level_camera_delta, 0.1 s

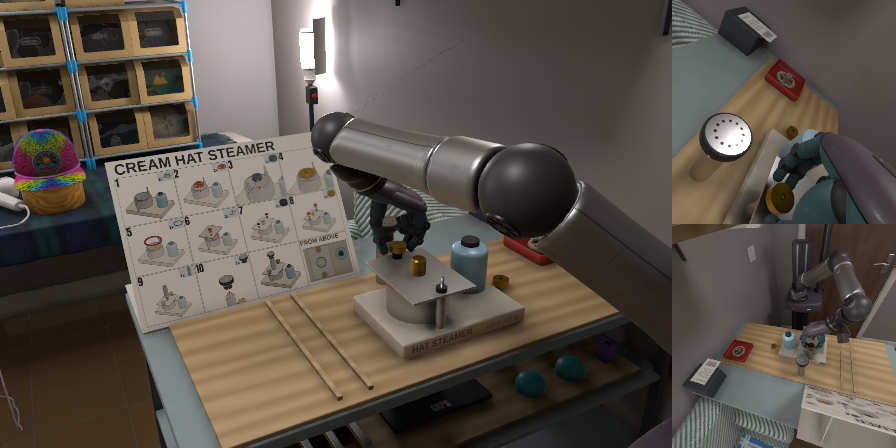R 93 458 956, 0 100 0, 91 0 41, 32, tips 15 23 124, 24 70 125, 6 70 125, -10 40 61, -22 40 55. Base. Camera 586, -1 40 92, 100 2 0

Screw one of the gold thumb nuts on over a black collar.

R501500499500434500499t500500500i500500500m500500500r500500502l501499503 B500500500
